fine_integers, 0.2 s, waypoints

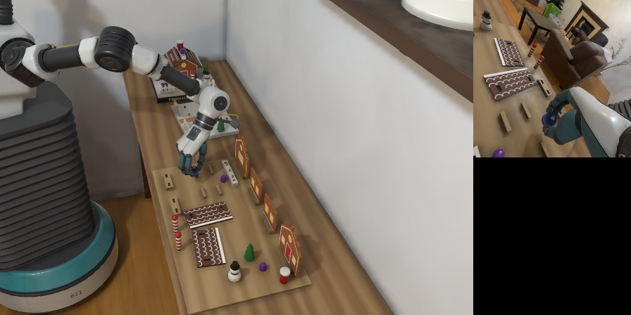R 372 -622 74, 0 0 -100, -98 -19 0, 21, tips 15 29 125, 23 64 125, 7 65 126, -10 43 56, -22 42 51. Base. Camera -204 -1558 955, 49 63 -60, 80 -60 3
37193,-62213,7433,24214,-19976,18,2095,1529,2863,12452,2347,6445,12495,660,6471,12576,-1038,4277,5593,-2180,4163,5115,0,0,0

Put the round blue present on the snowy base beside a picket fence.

37155,-62142,7621,24177,-20095,-78,680,1627,4208,12065,2247,5746,12395,630,5749,12324,-1052,4248,5596,-2109,4078,5183,-2,5,-8
